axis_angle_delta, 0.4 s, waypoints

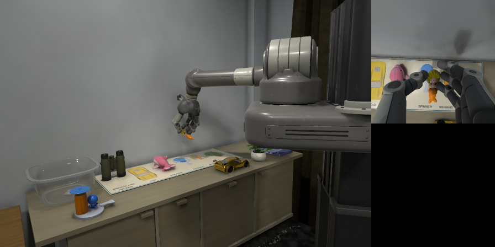R 523 -523 165, 32 -25 -91, -63 -78 -1, 28, tips 0 -24 175, 30 17 176, 0 28 179, -30 19 177. Base. Camera 118 734 421, 29 -94 -17, -96 -29 -4

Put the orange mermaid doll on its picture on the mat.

position: -3.3 -5.8 -5.1; rotation: -0.51 0.06 -0.86 0.2; gripper: 1.4; thumb: 0.0 0.9 -0.3; index: 0.0 0.0 0.0; middle: 0.0 -1.5 -0.5; ring: 0.0 -0.1 0.0
base: 0.0 0.0 0.0
